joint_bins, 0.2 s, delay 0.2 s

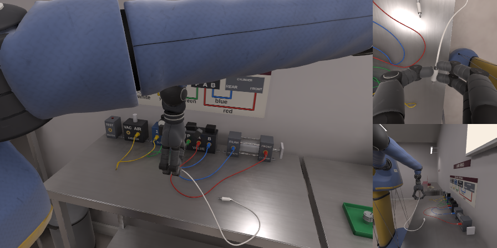R joints 104 60 -117 137 -76 -7 -14, 506 -328 151, 1 -2 -100, -100 4 -1, 5, tips 0 -14 158, 15 13 160, -15 14 160. Torso joints 862. Base. Camera -143 -530 636, 88 23 -43, 25 -97 1

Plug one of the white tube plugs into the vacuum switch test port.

132 104 138 132 129 139 175 0 128 128 128 128 128 128 128 128 128 128 128 128 128
